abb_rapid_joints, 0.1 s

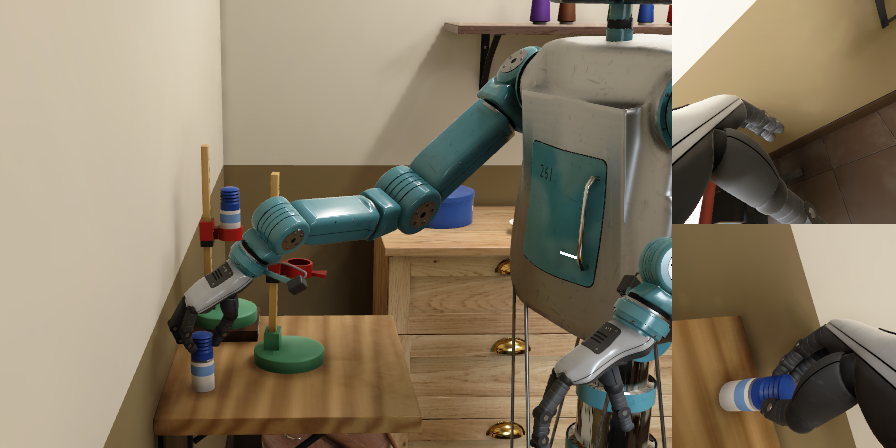R joints 50 3 -35 58 -5 -65 17, 650 -160 82, 7 -34 -94, 99 15 2, 24, tips 15 29 124, 21 67 125, 3 69 125. L joints -32 38 16 144 28 -73 23, 290 329 109, -5 0 -100, -100 0 5, 96, tips 15 12 123, 21 -106 124, 4 -106 125. Torso joints 363. Base. Camera 890 1170 610, -31 -92 -25, -95 32 1
T_ROB_R: MoveAbsJ [49.9,2.9,-34.5,57.9,-4.7,-65.3,17.3], vmax, fine, tool0;
T_ROB_R: g_MoveTo 24.1;
T_ROB_R: Set_thumb [15.3,29.0,123.6];
T_ROB_R: Set_index [20.8,67.0,125.0];
T_ROB_R: Set_middle [3.5,69.1,124.8];
T_ROB_L: MoveAbsJ [-31.6,38.2,15.7,143.8,28.2,-72.9,23.0], vmax, fine, tool0;
T_ROB_L: g_MoveTo 96.0;
T_ROB_L: Set_thumb [15.1,12.0,123.1];
T_ROB_L: Set_index [21.2,-105.6,124.2];
T_ROB_L: Set_middle [4.1,-106.2,125.3];
Set_torso [363.4];
Set_base [0.0,0.0,0.0];

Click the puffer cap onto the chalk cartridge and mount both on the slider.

T_ROB_R: MoveAbsJ [49.7,2.5,-34.6,55.4,-5.1,-62.8,17.9], vmax, fine, tool0;
T_ROB_R: g_MoveTo 8.9;
T_ROB_R: Set_thumb [19.3,61.7,109.6];
T_ROB_R: Set_index [20.0,44.8,117.1];
T_ROB_R: Set_middle [4.2,58.2,120.9];
T_ROB_L: MoveAbsJ [-31.3,38.3,15.4,143.7,28.2,-73.1,23.1], vmax, fine, tool0;
